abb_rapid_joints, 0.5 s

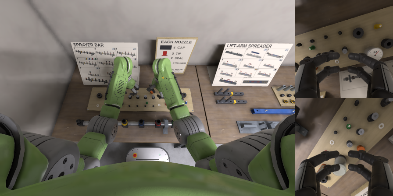R joints -17 -8 57 52 134 128 112, 495 -70 88, -1 0 -100, 77 63 -1, 18, tips 18 -17 131, 18 17 131, -18 17 131, -18 -17 131. L joints -11 -7 55 55 133 130 36, 504 119 89, -2 0 -100, 30 95 0, 18, tips 18 17 130, 18 -17 131, -18 -17 131, -18 17 131. Torso joints 827. Base. Head 0 63. Camera 98 0 803, 45 0 -89, 0 -100 0
T_ROB_R: MoveAbsJ [-17.2,-7.7,57.0,52.5,134.0,128.3,111.8], vmax, fine, tool0;
T_ROB_R: g_MoveTo 18.4;
T_ROB_R: Set_thumb [18.4,-17.2,130.7];
T_ROB_R: Set_index [18.4,17.2,130.6];
T_ROB_R: Set_middle [-18.4,17.2,130.6];
T_ROB_R: Set_ring [-18.4,-17.2,130.6];
T_ROB_L: MoveAbsJ [-10.6,-7.3,54.8,55.2,132.7,130.4,35.7], vmax, fine, tool0;
T_ROB_L: g_MoveTo 17.6;
T_ROB_L: Set_thumb [18.4,16.8,130.5];
T_ROB_L: Set_index [18.4,-16.8,130.7];
T_ROB_L: Set_middle [-18.4,-16.8,130.7];
T_ROB_L: Set_ring [-18.4,16.9,130.7];
Set_torso [827.1];
Set_base [0.0,0.0,0.0];
Set_head [0.1,63.1];

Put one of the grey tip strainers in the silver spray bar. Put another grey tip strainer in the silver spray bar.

T_ROB_R: MoveAbsJ [-17.9,-1.0,47.0,51.5,138.7,120.8,127.1], vmax, fine, tool0;
T_ROB_R: g_MoveTo 18.1;
T_ROB_R: Set_thumb [18.4,-17.8,130.8];
T_ROB_R: Set_index [18.4,17.4,130.7];
T_ROB_R: Set_middle [-18.4,17.4,130.7];
T_ROB_R: Set_ring [-18.4,-17.4,130.7];
T_ROB_L: MoveAbsJ [-10.7,-2.6,47.3,53.5,137.8,121.6,38.3], vmax, fine, tool0;
T_ROB_L: g_MoveTo 18.0;
T_ROB_L: Set_thumb [18.4,17.1,129.9];
T_ROB_L: Set_index [18.4,-17.1,130.9];
T_ROB_L: Set_middle [-18.4,-17.1,130.9];
T_ROB_L: Set_ring [-18.4,17.1,130.9];
Set_base [-0.1,0.1,0.0];
